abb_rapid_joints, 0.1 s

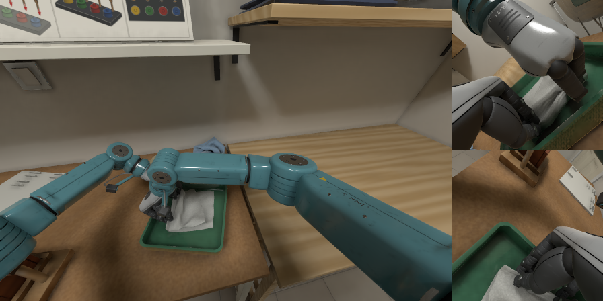R joints 87 -2 -84 76 71 -70 4, 481 118 35, -8 -25 -97, 28 93 -26, 0, tips 15 34 125, 21 48 125, 6 48 126. L joints 80 26 -70 58 119 -78 -85, 563 93 36, -7 -25 -97, 28 92 -26, 0, tips 15 -33 124, 21 -45 124, 5 -44 124. Torso joints 195. Base. Head -12 38. Camera 202 -18 500, 77 -16 -62, -21 -98 0
T_ROB_R: MoveAbsJ [87.1,-2.3,-84.3,75.8,71.4,-70.1,3.8], vmax, fine, tool0;
T_ROB_R: g_MoveTo 0.0;
T_ROB_R: Set_thumb [14.7,34.0,125.3];
T_ROB_R: Set_index [20.6,48.2,124.9];
T_ROB_R: Set_middle [6.2,48.2,126.1];
T_ROB_L: MoveAbsJ [79.5,25.7,-69.6,58.1,118.9,-77.8,-85.2], vmax, fine, tool0;
T_ROB_L: g_MoveTo 0.0;
T_ROB_L: Set_thumb [15.3,-32.8,123.7];
T_ROB_L: Set_index [20.9,-45.4,124.0];
T_ROB_L: Set_middle [4.6,-43.5,124.0];
Set_torso [194.6];
Set_base [0.0,0.0,0.0];
Set_head [-12.0,38.1];

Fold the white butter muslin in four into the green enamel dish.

T_ROB_R: MoveAbsJ [86.9,-1.8,-84.2,76.6,71.2,-69.7,4.0], vmax, fine, tool0;
T_ROB_R: Set_thumb [16.7,49.0,119.3];
T_ROB_R: Set_index [20.6,49.2,124.9];
T_ROB_R: Set_middle [4.2,50.2,124.1];
T_ROB_L: MoveAbsJ [79.7,25.7,-69.9,58.5,118.5,-77.5,-84.6], vmax, fine, tool0;
T_ROB_L: Set_thumb [16.3,-44.8,119.7];
T_ROB_L: Set_index [20.9,-45.4,123.0];
T_ROB_L: Set_middle [4.6,-51.5,124.0];
Set_head [-12.1,38.1];
